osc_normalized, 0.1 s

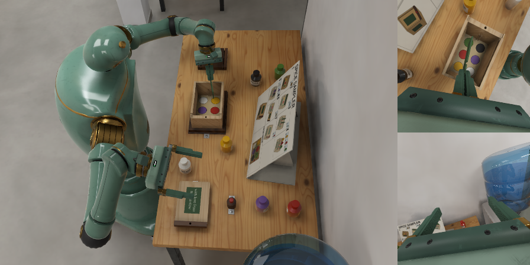R 377 -484 1335, 96 -22 -17, -24 -97 -9, 110. L 445 151 1012, 3 -36 -93, -100 -7 0, 2. Base. Camera 441 -973 2264, -4 56 -83, 100 -5 -8

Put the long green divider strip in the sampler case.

[0.000, 0.000, 0.000, 0.000, 0.000, 0.000, -1.00, -0.028, -0.112, -0.001, 0.000, 0.000, 0.000, 0.99, 0.000, 0.000, 0.000]
